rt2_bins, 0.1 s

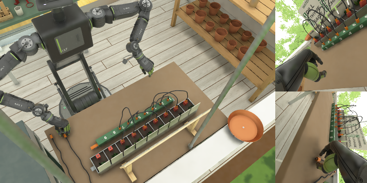R 445 -281 819, 54 -22 -81, 38 92 0, 12, tips 15 28 124, 15 66 125, 6 43 74, -10 40 66, -21 39 60. L 404 360 921, 7 15 -99, -96 -25 -11, 12, tips 15 -27 124, 15 -66 126, 7 -43 74, -10 -40 66, -22 -39 60. Base. Camera 1132 -247 2206, -43 31 -85, 56 83 3

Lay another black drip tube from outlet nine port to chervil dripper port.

0 128 128 126 128 128 128 225 128 128 128 128 128 128 128 128 128 128 128 128 128 128 128 128 128 128 128 128 128 221 128 128 128 128 128 128 128 128 128 128 128 128 128 128 128 128 128 128
